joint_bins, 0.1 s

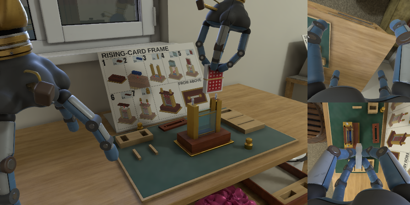R joints 70 62 -95 97 76 -79 77, 647 -350 984, 4 30 -95, 64 -74 -21, 23, tips 0 -22 178, 21 1 177, 2 20 178, -21 -2 178. L joints 62 36 -98 111 40 -97 13, 546 143 906, 1 -10 -100, -83 56 -7, 195, tips 0 110 179, 110 0 179, 0 -110 179, -110 0 179. Torso joints 521. Base. Camera 154 155 1127, 81 -47 -35, -52 -85 -5

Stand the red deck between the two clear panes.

129 128 128 140 128 125 138 10 128 128 128 128 128 128 128 128 128 128 128 128 128 128 128 128 128 128 128 255 128 128 128 128 128 128 128 128 128 128 128 128 127 128 128 128
